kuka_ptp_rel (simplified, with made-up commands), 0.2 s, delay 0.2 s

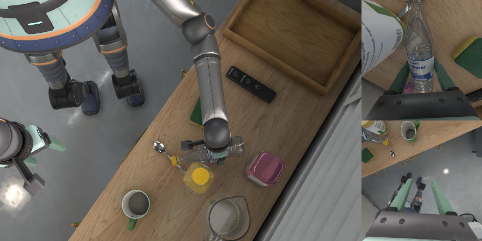R joints 113 -2 -95 54 -67 99 38, 489 19 341, -1 0 -100, 31 -95 0, 53. L joints 39 38 -26 69 39 -92 99, 518 411 23, 8 9 -99, -99 -5 -9, 58. Torso joints 378. Camera 624 279 1039, -21 4 -98, 19 98 0

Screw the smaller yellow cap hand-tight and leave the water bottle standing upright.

R: PTP_REL {A1 -0.05, A2 -0.04, A3 0.19, A4 0.05, A5 -0.18, A6 0.10, A7 -1.87}
L: PTP_REL {A1 -0.44, A2 0.87, A3 1.61, A4 1.06, A5 2.10, A6 -0.86, A7 -0.57}
L: GRIP(52.0)
